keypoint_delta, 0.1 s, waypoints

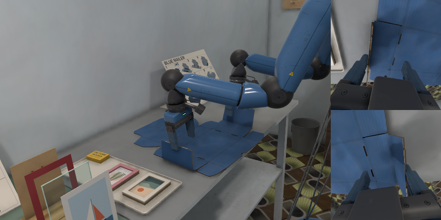R 264 446 1188, -10 99 -10, 69 15 71, 79. L 29 447 945, 10 99 11, 69 -15 71, 79. Base. Camera 535, -3 33 94, 100 8 0

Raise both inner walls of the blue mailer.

R495497511508505507502499501 L490496506492504492497498498 B500500500
